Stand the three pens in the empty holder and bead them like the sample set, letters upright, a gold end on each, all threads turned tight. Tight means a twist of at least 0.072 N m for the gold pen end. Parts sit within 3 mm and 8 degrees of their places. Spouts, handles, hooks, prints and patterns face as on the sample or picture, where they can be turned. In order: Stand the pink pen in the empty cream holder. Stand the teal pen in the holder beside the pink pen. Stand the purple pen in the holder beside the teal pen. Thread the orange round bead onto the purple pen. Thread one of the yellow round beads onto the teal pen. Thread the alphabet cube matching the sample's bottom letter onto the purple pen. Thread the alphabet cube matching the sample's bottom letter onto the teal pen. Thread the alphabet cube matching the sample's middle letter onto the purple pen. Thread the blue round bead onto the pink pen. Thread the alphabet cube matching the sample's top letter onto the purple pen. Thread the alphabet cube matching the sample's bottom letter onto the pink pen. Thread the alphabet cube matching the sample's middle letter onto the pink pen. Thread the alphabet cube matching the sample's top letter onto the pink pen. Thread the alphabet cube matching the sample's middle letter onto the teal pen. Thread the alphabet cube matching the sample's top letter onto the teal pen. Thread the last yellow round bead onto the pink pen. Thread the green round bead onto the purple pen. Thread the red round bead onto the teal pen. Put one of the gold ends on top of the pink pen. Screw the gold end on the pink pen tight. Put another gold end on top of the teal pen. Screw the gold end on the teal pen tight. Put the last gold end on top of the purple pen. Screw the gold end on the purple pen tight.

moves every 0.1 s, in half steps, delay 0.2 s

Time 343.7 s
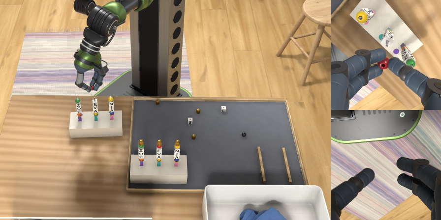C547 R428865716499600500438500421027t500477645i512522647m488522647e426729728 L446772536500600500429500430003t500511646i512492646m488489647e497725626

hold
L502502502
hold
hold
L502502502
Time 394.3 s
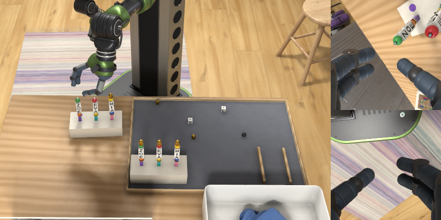C547 R428865716499600500438500421027t500477645i512522647m488522647e426729728 L440769532439579498565548441027t500523645i512479647m488478647e497724623

L525508509488536477500
L527508508488536477500
L529506506489534475500
L529506506487534475500
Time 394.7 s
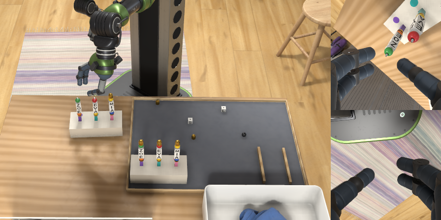C547 R428865716499600500438500421027t500477645i512522647m488522647e426729728 L444771534452587504555534423027t500523645i512479647m488478647e497725624

L530504504487534475500
L530504502489534473500
L532502503489534473500
L533502501490532471500
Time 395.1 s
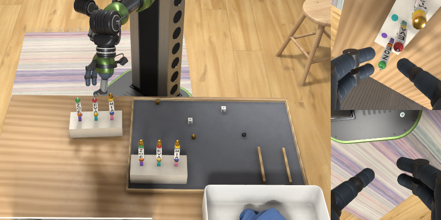C547 R428865716499600500438500421027t500477645i512522647m488522647e426729728 L450772535467594506541520411027t500523645i512479647m488478647e498725626

L533500499489532473500
L533496497489530473500
L529496496491528476500
L519498498493518482500
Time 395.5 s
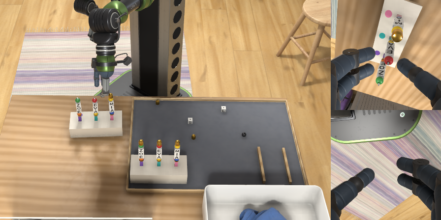C547 R428865716499600500438500421027t500477645i512522647m488522647e426729728 L456772535485599504523508403027t500523645i512479647m488478647e498726627

hold
hold
hold
L506500501498504498500
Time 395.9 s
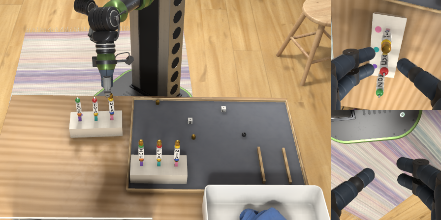C547 R428865716499600500438500421027t500477645i512522647m488522647e426729728 L460772534497600501511501401027t500523645i512479647m488478647e498726628

L510498500497508493500
hold
hold
hold
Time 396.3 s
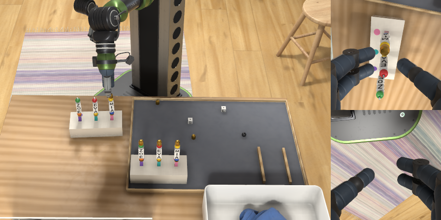C547 R428865716499600500438500421027t500477645i512522647m488522647e426729728 L461771534499600500508500400027t500523645i512479647m488478647e498726628

hold
L504514503
L507526506
L507538506
L503542505
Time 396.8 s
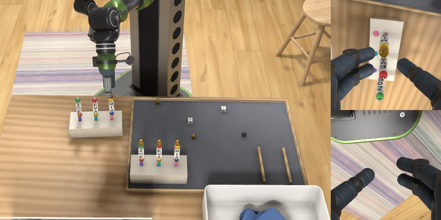C547 R428865716499600500438500421027t500477645i512522647m488522647e426729728 L462773534500600500508500400027t500523645i512479647m488478647e498726628

L502546502
L500548502
L502548502
L502546500
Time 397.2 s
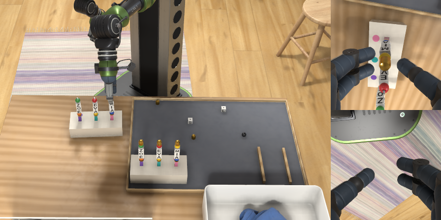C547 R428865716499600500438500421027t500477645i512522647m488522647e426729728 L462780534500600500508500400027t500523645i512479647m488478647e499726629

L502546500
L500546500
L500544502
L500538502
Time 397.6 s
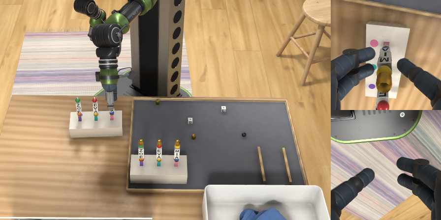C547 R428865716499600500438500421027t500477645i512522647m488522647e426729728 L462789534500600500508500400027t500523645i512479647m488478647e499726629

L502524502
hold
hold
hold
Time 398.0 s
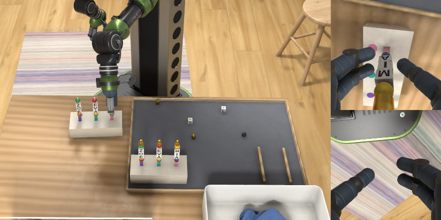C547 R428865716499600500438500421027t500477645i512522647m488522647e426729728 L462795534500600500508500400027t500523645i512479647m488478647e498726628

L500500502500494500500
L500500502500488500500
L500500500500480500500
L500502500500474500500t500498500i500502500m500502500
L500500500500474500500t500497499i500503499m500503499
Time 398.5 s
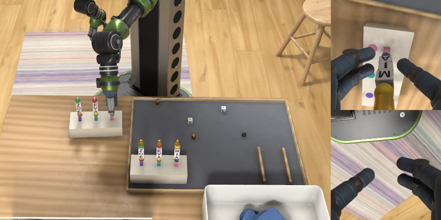C547 R428865716499600500438500421027t500477645i512522647m488522647e426729728 L462795534500600500511500401027t500523645i512479647m488478647e498726628

L500500500500480500500t500498500i500502500m500502500
L500500500500488500500t500498500i500502500m500502500
Lt500500501i500500501m500500501
Lt500498500i500502500m500502500
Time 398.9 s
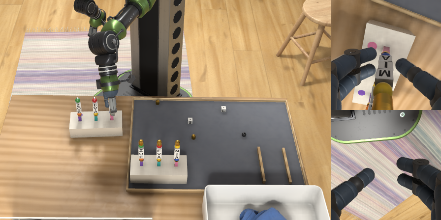C547 R428865716499600500438500421027t500477645i512522647m488522647e426729728 L462795534500600500526500403023t500521645i512481646m488480646e497725627

Lt500501500i500499500m500500499
Li500499500m500500499
Lt500496500i500504500m500504500
Li500505500
Li500505500
Lt500496500i500505500m500505500
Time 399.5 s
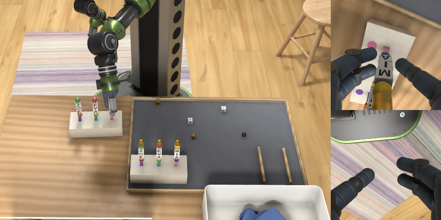C547 R428865716499600500438500421027t500477645i512522647m488522647e426729728 L462795534500600500528500404021t500520645i512481647m488482646e497725626

Lt500496500i500505500m500505500
Lt500501500i500501500m500502500
Lt500497499i500503499m500502499
Lt500494497i500504498m500503498
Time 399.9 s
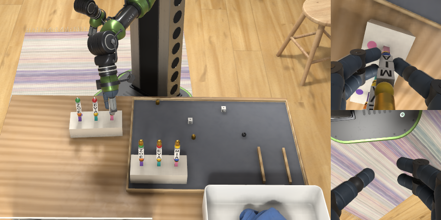C547 R428865716499600500438500421027t500477645i512522647m488522647e426729728 L462794534500600500528500404012t500516646i512486647m488486647e497725626

hold
Lt500494498i500504498m500504499
hold
hold
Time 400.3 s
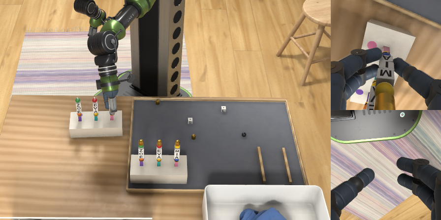C547 R428865716499600500438500421027t500477645i512522647m488522647e426729728 L462795534500600500528500404011t500515645i512487647m488486646e497725626

Li500505498
L500500502500506500500
L500500502500510500500
L502500502500514500500
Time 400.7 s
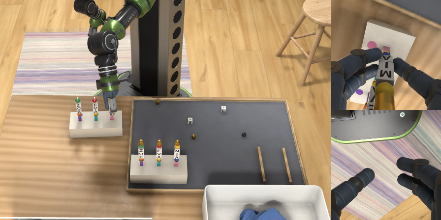C547 R428865716499600500438500421027t500477645i512522647m488522647e426729728 L462795534500600500528500404011t500515645i512487647m488486647e497725626

L502500502500514500500
L502502502
Lt500496499i500503499m500503499
Lt500499500i500501500m500501500
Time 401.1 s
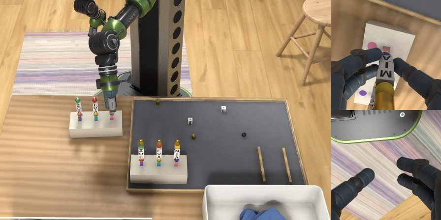C547 R428865716499600500438500421027t500477645i512522647m488522647e426729728 L462794534500600500521500402011t500515645i512487646m488486647e497726627

Lt500501500i500499500m500499500
Lt500502500i500498500m500498500
Lt500503500i500497500m500496500
Lt500504500i500495500m500495500
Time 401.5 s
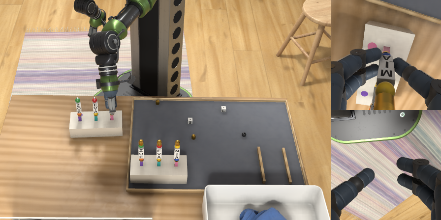C547 R428865716499600500438500421027t500477645i512522647m488522647e426729728 L462795534500600500519500402013t500516645i512486647m488486647e497726627

Lt500505500i500494500m500494500
hold
hold
Lm500499500
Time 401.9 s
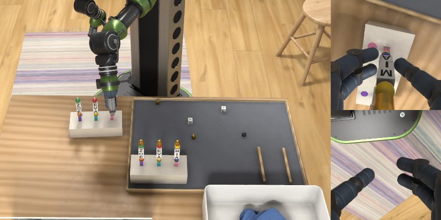C547 R428865716499600500438500421027t500477645i512522647m488522647e426729728 L462795534500600500519500402021t500520645i512482647m488481647e497726627

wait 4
L500488502
L500472502
L500458502
L502452502
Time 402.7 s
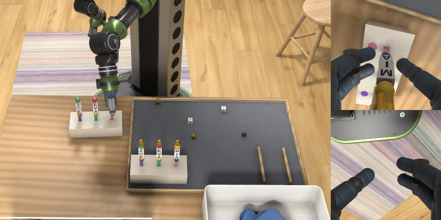C547 R428865716499600500438500421027t500477645i512522647m488522647e426729728 L462794534500600500519500402026t500522645i512479647m488479647e498726627

L502450502
L502450502
L500450502
L500450502
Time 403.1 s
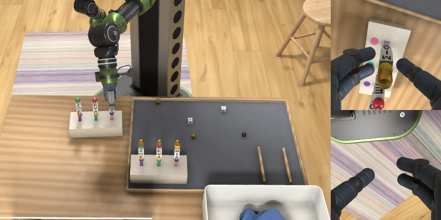C547 R428865716499600500438500421027t500477645i512522647m488522647e426729728 L462786534500600500519500402026t500522645i512479647m488479647e498726628

L500450500
L500452502i500501500m500501500
L489468502500492508500t500496499i500503499m500504499
L479486502500482518500t500498500i500503500m500503500
